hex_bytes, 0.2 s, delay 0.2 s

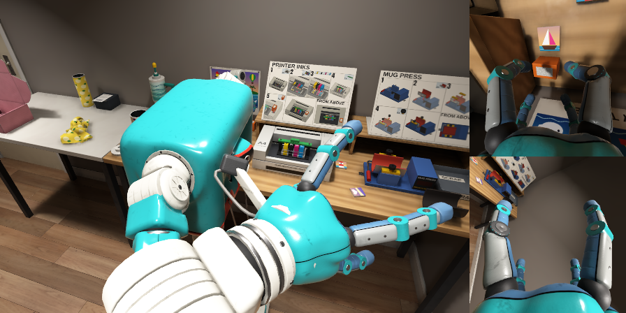R 127 209 216, 80 10 59, 57 -41 -71, 126, tips 0 -73 123, 72 0 123, 0 72 123, -72 0 123. L 59 735 1454, 25 97 -7, -91 20 -37, 70, tips 0 42 123, 41 0 123, 0 -42 124, -42 0 124. Base. Camera 1665, -1 58 81, 100 1 0

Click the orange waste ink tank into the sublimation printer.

8008008008008008000008008008008008008008008008008008008007F47EF84B81E80B7E2712800800800800800800800800800800800800800800800
